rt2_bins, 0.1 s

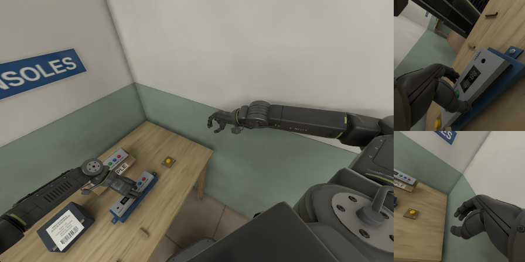R 467 -272 1077, 22 23 -95, 92 26 28, 20, tips 12 23 104, 20 56 106, 5 56 105, -9 34 56, -18 33 50. L 456 134 852, 15 -26 -95, 82 57 -3, 51, tips 12 -8 104, 19 -72 105, 4 -72 105, -9 -36 47, -19 -35 43. Base. Head -25 45. Camera 125 -35 1472, 64 -30 -71, -42 -91 0

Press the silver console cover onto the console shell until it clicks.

0 128 128 128 128 128 128 193 128 128 128 128 128 128 128 128 128 128 128 128 128 128 128 128 128 128 128 128 128 139 128 128 128 128 128 128 128 128 128 128 128 128 128 128 128 128 128 128 128 128
